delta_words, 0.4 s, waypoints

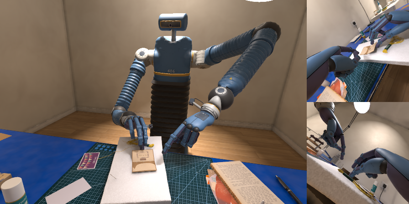R -31 304 476, 25 41 -88, 10 -91 -40, 15, tips 15 27 145, 24 57 142, 6 57 143, -9 32 71. L 101 310 463, -35 93 -11, 62 32 72, 0, tips 34 -90 107, 29 -118 142, 5 -31 67, -9 -29 61. Camera 1103, 1 29 96, 100 -3 0

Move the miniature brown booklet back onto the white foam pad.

R left 2 up 2 away 13 open 1t500500500i500500500m500500500r500500500 L right 0t501500500i500500500m500500500r500500500
